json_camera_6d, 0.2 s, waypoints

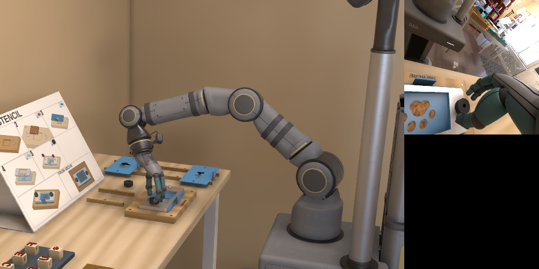R -129 163 1723, -3 96 29, 51 26 -82, 37, tips 13 15 105, 20 64 106, 6 64 105. Base. Camera 1549, 4 -96 -28
{"arm": {"position": [-0.129, 0.163, 1.723], "rotation": [0.860, -0.118, 0.497, 0.510, 0.262, -0.819], "gripper": 0.037, "thumb": [0.013, 0.015, 0.105], "index": [0.020, 0.064, 0.106], "middle": [0.006, 0.064, 0.105]}, "base": [0.000, 0.000, 0.000]}

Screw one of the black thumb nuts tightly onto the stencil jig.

{"arm": {"position": [-0.129, 0.174, 1.726], "rotation": [0.328, -0.255, 0.910, 0.944, 0.126, -0.305], "gripper": 0.038, "thumb": [0.013, 0.014, 0.105], "index": [0.020, 0.064, 0.106], "middle": [0.005, 0.065, 0.105]}, "base": [0.000, 0.000, 0.000]}
